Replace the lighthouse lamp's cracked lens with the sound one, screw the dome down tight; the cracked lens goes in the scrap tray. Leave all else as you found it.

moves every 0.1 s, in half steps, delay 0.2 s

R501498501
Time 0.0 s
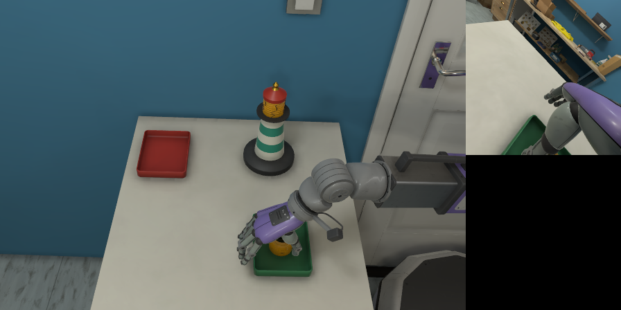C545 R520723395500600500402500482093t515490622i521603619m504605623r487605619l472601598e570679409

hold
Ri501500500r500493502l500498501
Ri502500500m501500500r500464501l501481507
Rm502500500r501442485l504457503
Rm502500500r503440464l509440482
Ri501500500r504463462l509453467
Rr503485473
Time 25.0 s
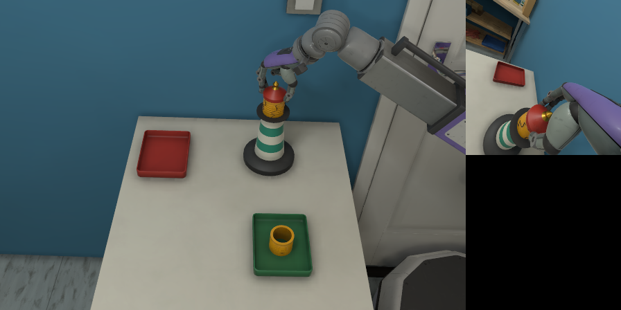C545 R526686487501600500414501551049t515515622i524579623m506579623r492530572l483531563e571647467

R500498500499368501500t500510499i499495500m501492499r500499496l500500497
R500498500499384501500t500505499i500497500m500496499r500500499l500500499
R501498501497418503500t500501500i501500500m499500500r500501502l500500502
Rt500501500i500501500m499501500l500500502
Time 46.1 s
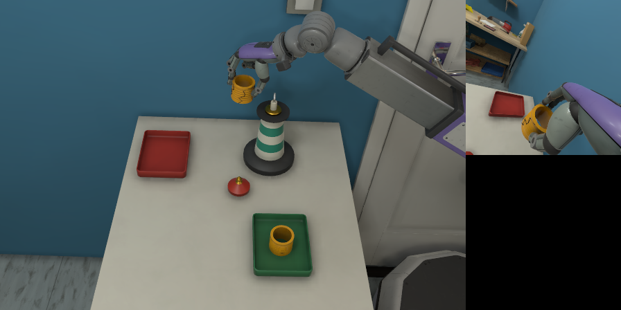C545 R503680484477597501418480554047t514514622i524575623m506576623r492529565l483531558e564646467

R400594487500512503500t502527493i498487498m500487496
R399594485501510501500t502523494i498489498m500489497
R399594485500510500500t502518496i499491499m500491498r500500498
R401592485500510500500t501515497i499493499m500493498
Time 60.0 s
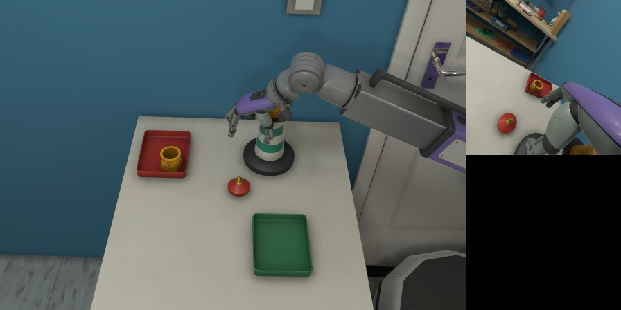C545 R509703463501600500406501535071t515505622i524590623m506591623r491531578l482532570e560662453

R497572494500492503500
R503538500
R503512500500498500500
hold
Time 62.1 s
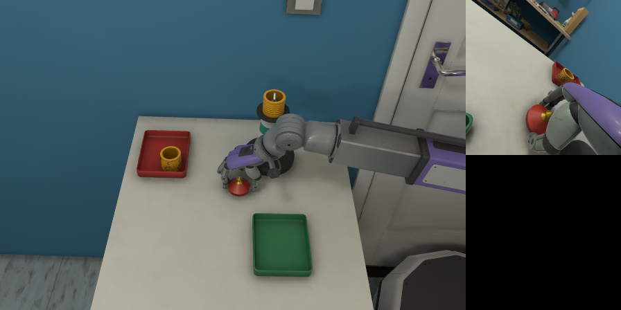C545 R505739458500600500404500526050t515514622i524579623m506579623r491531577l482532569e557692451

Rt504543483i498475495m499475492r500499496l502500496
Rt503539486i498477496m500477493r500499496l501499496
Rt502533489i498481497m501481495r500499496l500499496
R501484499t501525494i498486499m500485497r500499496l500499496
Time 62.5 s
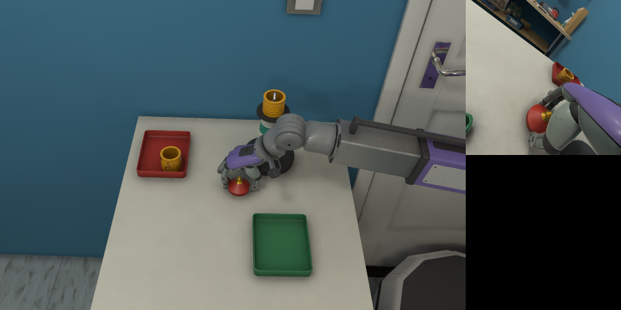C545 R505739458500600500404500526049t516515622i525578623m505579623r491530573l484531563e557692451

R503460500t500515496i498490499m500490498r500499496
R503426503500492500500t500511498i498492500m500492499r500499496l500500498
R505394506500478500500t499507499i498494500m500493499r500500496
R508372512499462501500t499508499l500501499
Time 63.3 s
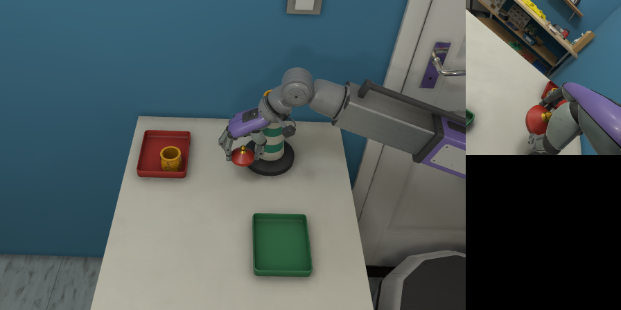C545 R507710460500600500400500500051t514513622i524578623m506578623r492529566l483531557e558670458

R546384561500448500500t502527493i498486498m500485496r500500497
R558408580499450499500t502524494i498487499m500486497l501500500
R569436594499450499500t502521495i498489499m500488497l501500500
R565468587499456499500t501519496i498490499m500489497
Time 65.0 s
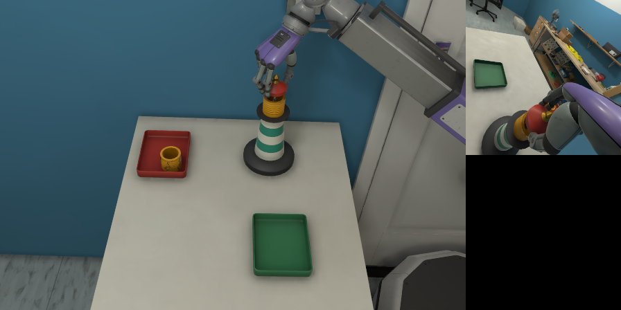C545 R525681487500600500420500440050t515513622i525578623m507579623r492529565l483531557e565642496

R501510499
R500510500t501521496i498489499m499488497
R500508500
R501508501
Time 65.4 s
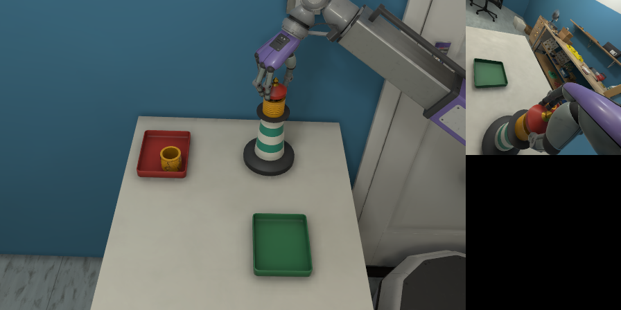C545 R525683486500600500420500440050t515513622i525578623m507579623r492529565l483531557e566643496

R503508500
hold
R500502500
hold
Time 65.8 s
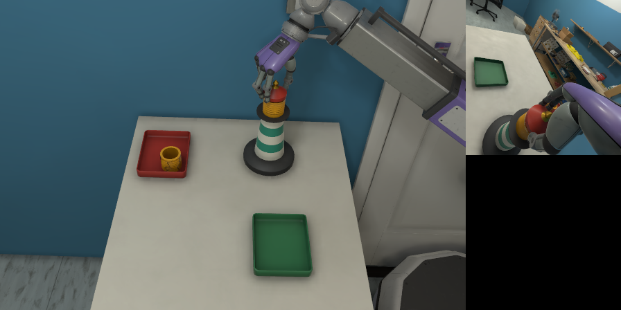C545 R526685486500600500420500440050t516513622i524578623m506578623r492529565l483531557e566645496

hold
R500500500499510501500t500511499i499494500m500494499r500500499
R500500500499528501500t499500500i500501500m500501500r500500501
R500500503500568500500t500501500i500499500m500499500r499500500
R500500503501604499500t500501500i500499500m500499500r500500499
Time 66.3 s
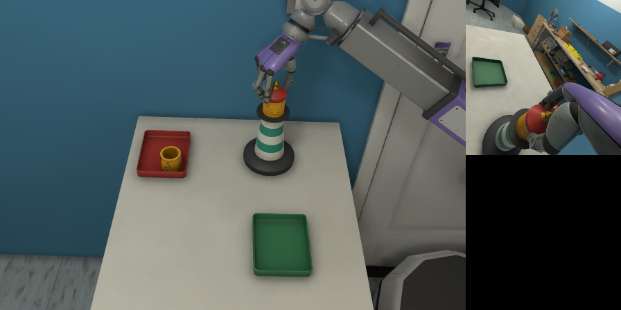C545 R525685486500600500418500443051t516512623i524578623m506578623r492529565l483531557e566646496

R501500501500626500500t500508499i499498500m501497500r499502512l499501514
R503498500501630501500t501514498i498495500m500495499r500502509l499501511
R504498502501632501500t502520496i498493499m500492498r500501502l500501505
R503498503503632500500t503520496i499492499r500499496l501500496
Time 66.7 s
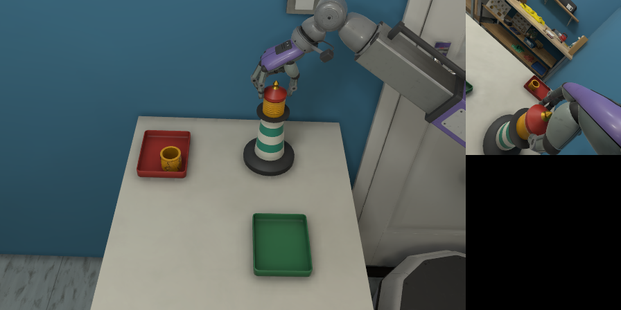C545 R525686487501600499400501509052t514512623i524579623m506578623r492529572l483531564e573646483

R501498501503632500500t503524495i499489499m500490497r500499496
R501496501503632500500t503521496i499491499m500491498r500499496l501500496
R503496500501632499500t503519497i499492500m500492499r500499496l501500496
R503496500501628499500t502513498i499495500m500495499l501500498
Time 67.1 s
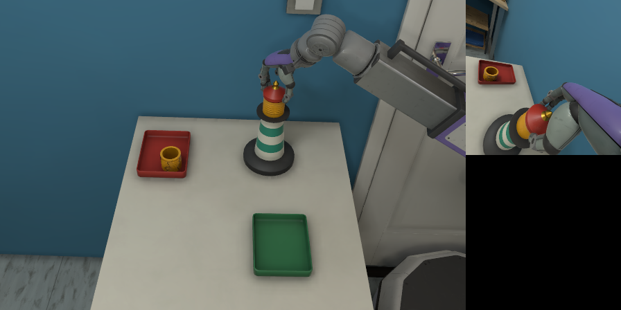C545 R526686487500600499444501583050t514513622i524578623m506578623r492529571l483531562e568647464

R501496501501596499500t501505500i500498500m500498500r500500501l500500501
R501498501501556499500t499500500i500500499m500500499
R501498501500514497500t501500500i500501500m500501500r500501502l500500502
R499498499500480497500t501500500
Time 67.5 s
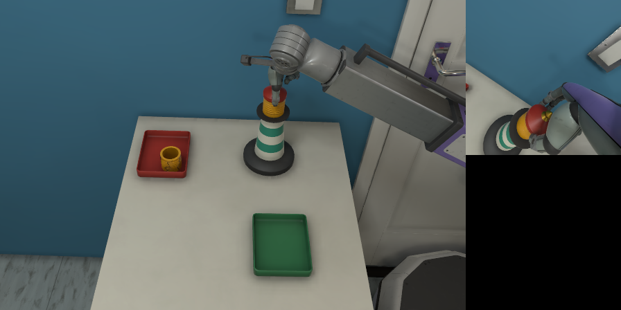C545 R526686487499600500515501599052t514512623i524579623m506578623r492529569l483531560e550646456

R499498499500434500500t501499500i500501500m500501500l500500501
R500498500500396500500t501497500i500503500m500503500
R503498500500374500500t500494499i500507500m500508499r500500502l500500502
R503498500500370500500t501496499r499501503l500501506
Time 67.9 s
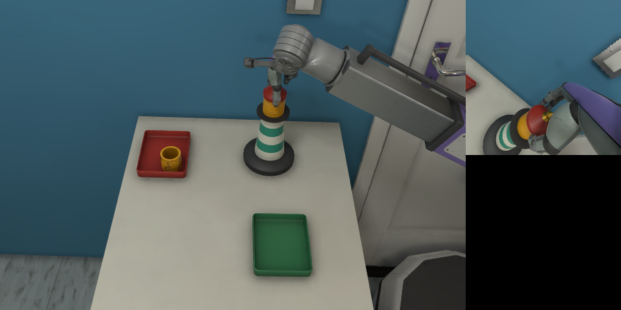C545 R526686487500600500491500600055t514511623i524581623m506581623r492529571l483531562e552646456

R503498500500368503500t500499500m500504500l499501506
R503498500500368503500r500501503l499501506
R501498501497368503500t500501500r500501503
R501498501499368501500t501502500i500498500m501498500r500501503l500501503
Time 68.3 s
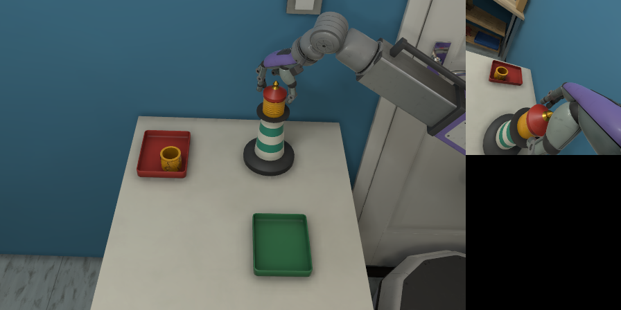C545 R526686487501600500418501557066t515507622i524588623m506588623r491530575l482532567e570647466

R501498501497368503500t501505500i500495500m501495500
R501496499499374501500
R500496500497406503500i500496500m500495500
R500498500497444500500t500502500i500495500m500495500
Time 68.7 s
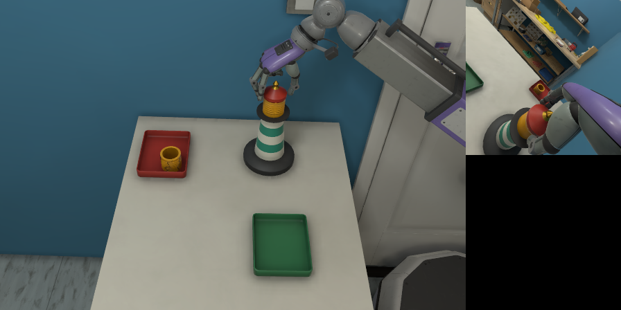C545 R526686486500600501404501472060t515510622i524584623m507585623r491532578l482532570e573646486

R503498500497486500500i500498500m500498500r500500499
R501498501499518499500t501517497i499492500m499492498r500499497l501499498
R503500500500566500500t502535490i498483498m499483495r500499496l501499496
R501500501500606500500t504544484i498477497m499477493r500499496l502499496
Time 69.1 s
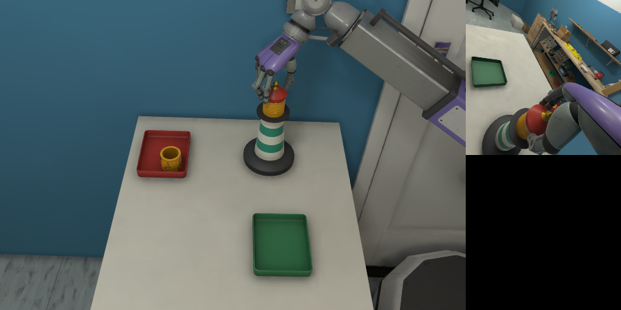C545 R526685486500600500418500443054t515512622i524581623m507581623r491532578l482532570e567646496

R503498500500626500500t503540486i498479497m500480494r500499496l502500496
R500498500500632500500t503538487i498477496m500478494r500499496l502500496
R500500500501632499500t502533489i498480497m500481495r500499496l501499496
R501500501503632500500t502527493i498485498m499484497r500499496l500499496
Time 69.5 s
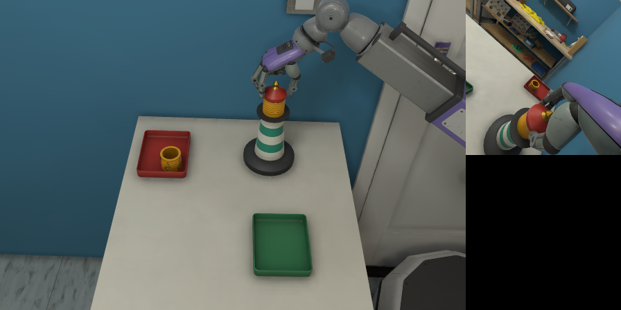C545 R526685487501600499400501509049t516515622i524579623m506580622r492530574l483531565e574647483

R501500501503632500500t501519496i498489499m499489498r500499496l500499496
R501500501503632500500t501514498i498492500m500491499r500499496
R501500501501632499500t500510498i499494500m500493499r500499496l500500498
R501498501501628499500t500506499i499496500m500496500
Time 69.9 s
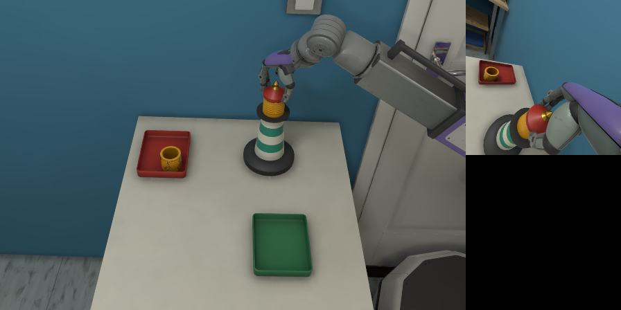C545 R526685487500600499444501583050t515514622i524579623m506580623r492529569l483530559e569647464

R503498500501596499500t500503500i500499500m500499500r500500501l500500501
R503500500501556499500t500501500i500501500m500500499r500501502
R503500500500514497500t501501500m500501500
R500498500499480499500t501500500i500501500
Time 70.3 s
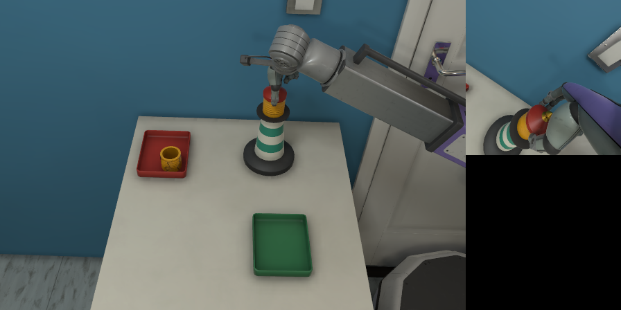C545 R526685487499600500515500599053t515512622i524580623m506580623r492528568l483530558e550646456

R501498501499434499500i500501500m500501500
R501498501500396500500t500498500i500503500m500503500
R503498500500374500500t499493500i500506500m500506500r500500503l500500502
R503498500500370503500t499494499l500499505
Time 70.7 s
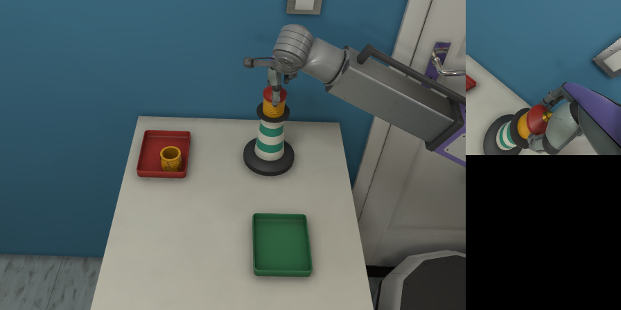C545 R526686487500600499491501600055t516511623i524582623m506582623r492529569l483530559e552646456

R501498499500368503500t499498500r499502507l499501507
R501498501500366503500t500501500r500501503
R501498501500368503500r500501503l500501504
R501498501499368501500t500503500i499502500m500498500r500501503l500502505
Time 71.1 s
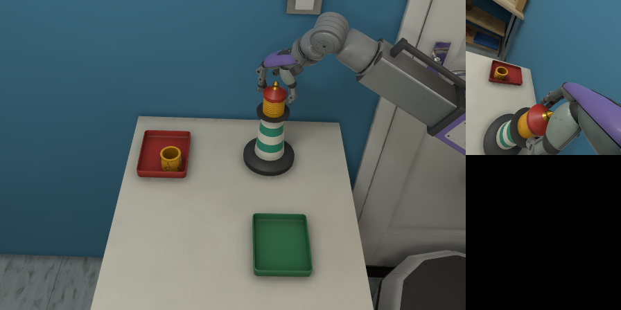C545 R526686486501600500418501557066t515506622i524587623m506587623r492530574l482530565e570647466

R500498500497368503500t500506500i500498500m500495500
R500496500497372503500i500494500m500495500
R501496501497404503500i500491500m500495500
R501496501499444501500i500497500m500495500l500500501
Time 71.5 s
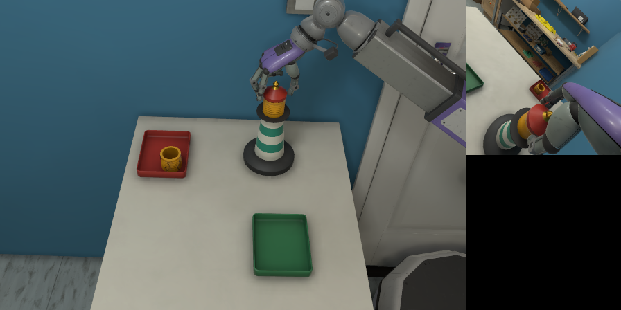C545 R526686486501600501404501472060t515511622i524586623m506584623r492531578l482532570e573646486

R501498501499486499500t499497500i500497500
R500500500499520499500t500507499m500496499r500500499
R501500499499566499500t502527494i499488499m500487496r500499496l501499497
R503500500500604500500t504543486i498479497m499478493
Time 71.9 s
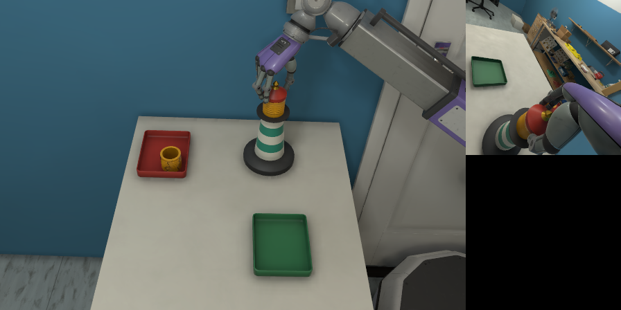C545 R526685487500600500418500443055t515510622i524580623m506580623r492531578l482532570e567646496

R503498500500626500500t505544484i498478496m499477492r500499496l502499496
R501498499501630501500t505540486i498477496m500477493r500499496l502500496
R501498499501630501500t504535489i498480497m500480495r500499496l502500496
R500498500503630500500t503528492i498485498m500484496r500499496l501499496
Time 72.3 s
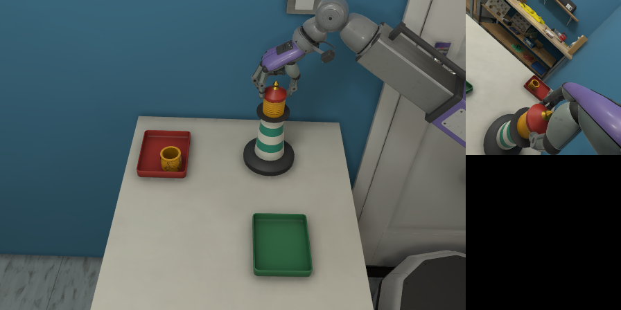C545 R526686487501600499400501510049t514515622i524579623m506578622r492530575l483531566e574647483

R500498500503634500500t503520496i498489499m500488498r500499496l500499496
R500498500503634500500t502514497i499492499m500491498r500499496l500499496
R500498500501632499500t502510498i499494500m500493499r500499496
R500498500501626499500t501507499i499496500m500495499
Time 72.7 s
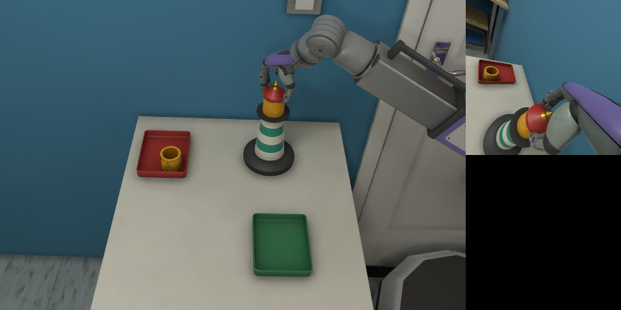C545 R526686487500600499445501583050t515514622i524579623m506579623r492529570l483530561e568647464

R500498500501596499500t500503500i500499500m500498500r500500501l500500501
R500498500501558499500t500501500i501500500m500501500r500501502l500500502
R501498501501524499500t501500500i500501500
Rm500501500
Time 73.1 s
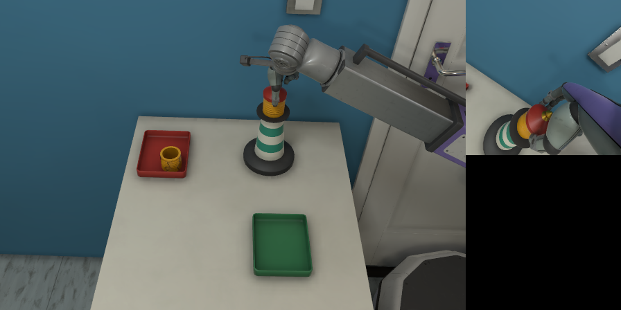C545 R526686487500600500515501599053t514512622i524580623m506579623r492528568l483530559e550646456

Rt501500500i499501500m500501500
Rt501498500i500503500m500503500
Rt502494500i500506500m500506500r500500502l500500503
Rt502493499i500506500m500506500r499501503l500501505
Rt501497500r499502505
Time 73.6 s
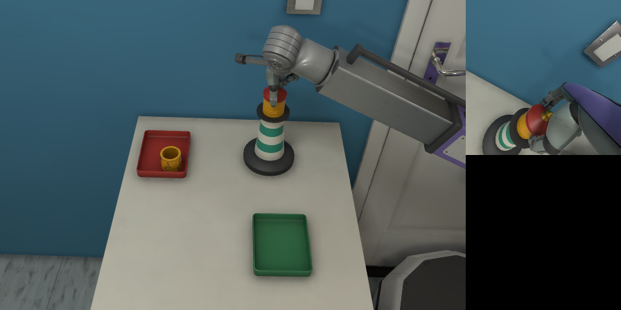C545 R526686487500600500522500598056t514511623i524582623m506582623r492529570l483530560e546646456

Rt500501500i500501500r499502504l499502505
R500498500500490500500r500501503l499502505
R500498500500472500500r500500502l500502505
R503498500499432501500r500500502l500501502
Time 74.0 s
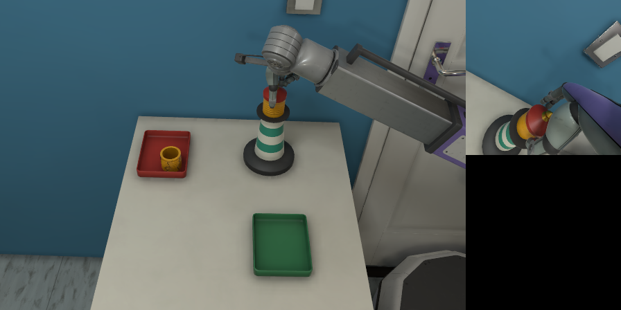C545 R526686487500600500522500598067t515506622i524588623m506587623r491531575l483531565e546646456

R503498500499396501500t500501500l500500502
R503498500499374501500
R501498501501368501500
R503498500500366503500
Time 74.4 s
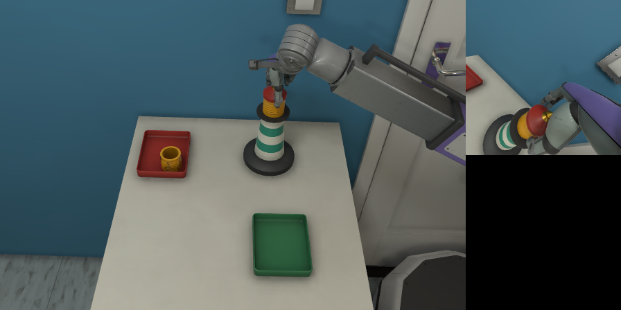C545 R526686487501600499481501598065t515507622i524588623m506587623r491531578l482532569e557646457

R503500500500368503500
R501498501499368501500
R501498501499370501500t500502500m500498500
R500496500497370503500t500505500i500496500m500495500
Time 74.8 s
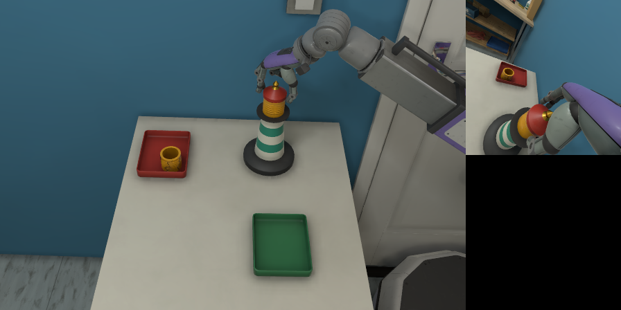C545 R526686486501600500411501546065t515508622i524588623m506587623r491531578l482532570e573647470

R501498499497374503500i500492500
R501498501497406503500i500497500m500495500
R501498501497444500500t500497500i500497500m500495500
R501498501497486500500t500499500i500501500m500499500
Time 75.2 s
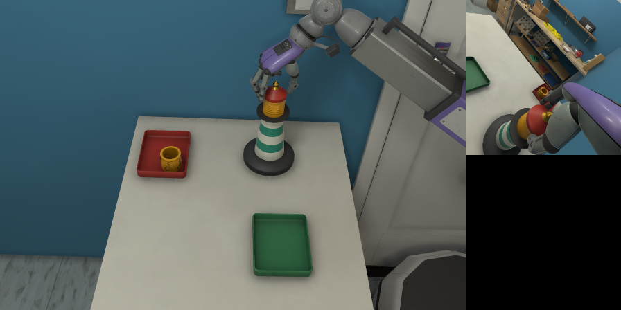C545 R526686486500600501408501462058t515511622i524583623m506584623r491531578l482532570e570646490

R500500500499520499500t500513498i499494500m500493498r500499498l501500499
R503500500499566499500t502533492i498484499m500484496r500499496l501500497
R503498500500604500500t505546483i498475496m499475492l502499496
R501498499500628500500m499477493r500499496l502499496
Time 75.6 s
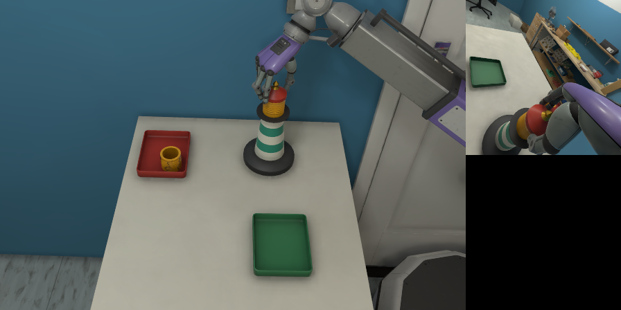C545 R526686487500600500416500446053t515512622i524581623m506580623r491531578l482532570e568646495

R501498499501632501500i498475495m500475492r500499496l502500496
R501498499503632500500t506540485i498477496m500478493r500499496l501499496
R501498499503632500500t505533489i498482497m500482495r500499496l501499496
R500498500501634501500t504524494i498487499m500487497r500499496l500499496
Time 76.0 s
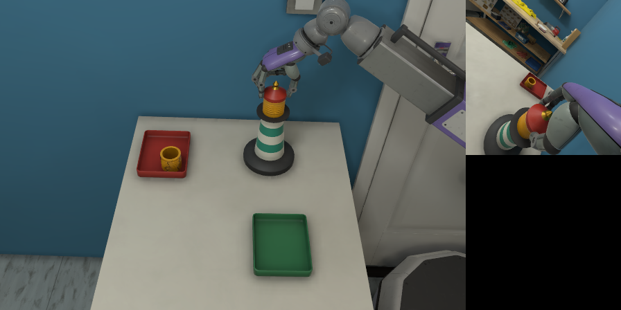C545 R526686487501600499402501520049t514515622i524579623m506578622r491530574l484531564e574647478

R500498500501632501500t504516496i498491499m500491498r500499496
R500498500501632499500t503511498i499493500m500493499r500499496l500500498
R500498500501626499500t502507499i499495500m500495500
R499498501501596499500t500503500i500498500m500498500r500500501l500500501
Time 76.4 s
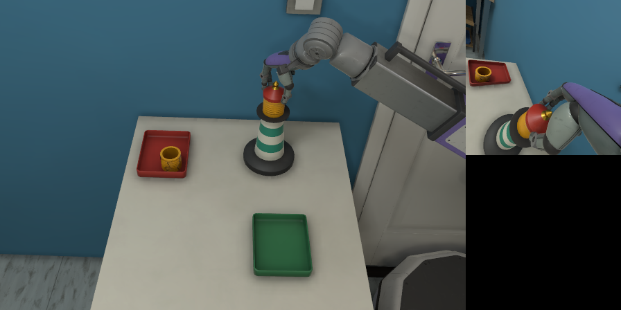C545 R526686487500600499454501589050t515515622i524580623m506579623r492529569l483530559e564647460

R499498501501556499500t499501500i501500500m500500499
R500498500501514499500t500501500i500501500m500501500r500501502
R500498500501480499500t501501500m500501500
R501498501500434500500t501500500i500502500m500501500
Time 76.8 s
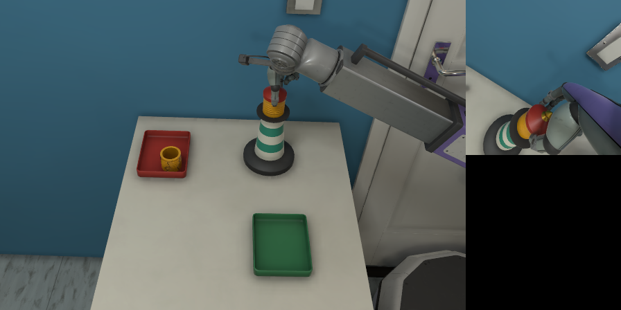C545 R526686487500600499518501598053t513512622i524580623m506580623r492528569l483530559e548646456

R501498501500396500500t501498500i500503500m500503500
R503498500500374500500t501493500i500507500m500506500r500500502l500500504
R503498500500370500500t501493499m501507500r500501505l499501507
R503498500499368501500t500497499m501504500r500502505l499501505
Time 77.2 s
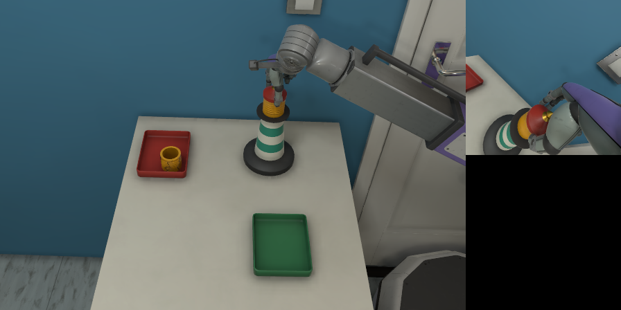C545 R526686487501600499480501598056t515511622i524583623m506582623r492529570l483530560e557646457

R501498501498368504500t500501500i499500500m500501500r499502504l500501503
R501498501498368504500i500499500r499501503l500502505
R501498501497368503500t500500501i500501500m500498500l500502505
R500498500499368501500t500503500i500498500m500495500
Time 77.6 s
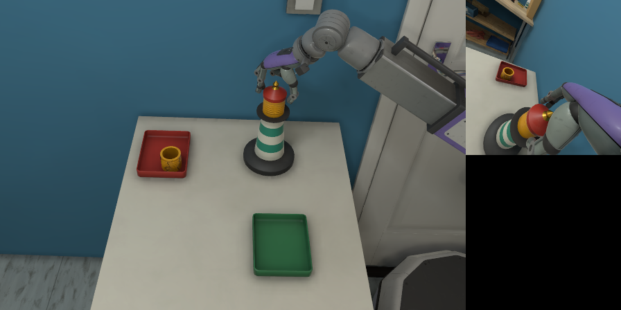C545 R526686486502600500412501547067t515506622i524588623m506588623r492531576l482531565e573647471

R500496500499374501500t500505500i500495500
R500496500497406503500i500492500m500495500
R501496501496444501500t500503500i500496500m500495500
R503498500497486500500t500502500i500496500
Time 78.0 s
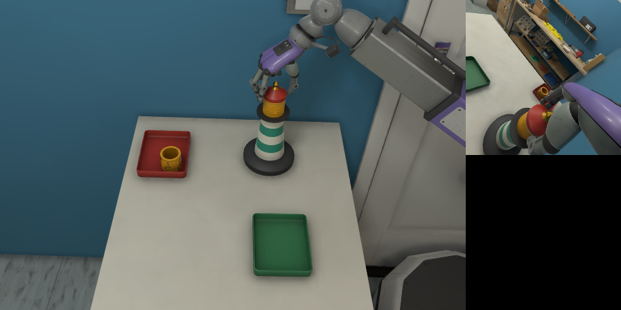C545 R526686486500600501412501453059t515510622i524584623m506583623r491531578l482532570e568646494

R503500500499520499500t500503499i500499500
R501500499500566500500t501522496i499490500m500490498r501499496l501499498
R501500501501604499500t503539488i498481498m499480494l501499496
R501498501500626500500t504543484i498477496m499477492r500499496
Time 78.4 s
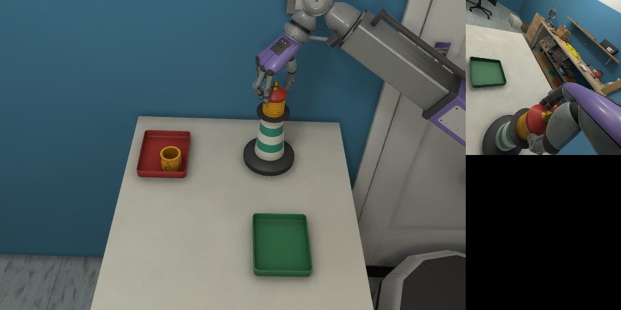C545 R526686486500600500416500446054t515512622i524580623m506580623r491531578l482532570e568646495

R501498501500632500500t504541485i498476495m499475492r500499496l501499496
R501498501501632501500t504539486i498477496m500477493r500499496l501500496
R501498501503632500500t503533490i498482498m500481495r500499496l501500496
R501498501503632500500t502524494i498487499m500485497r500499496l501500496
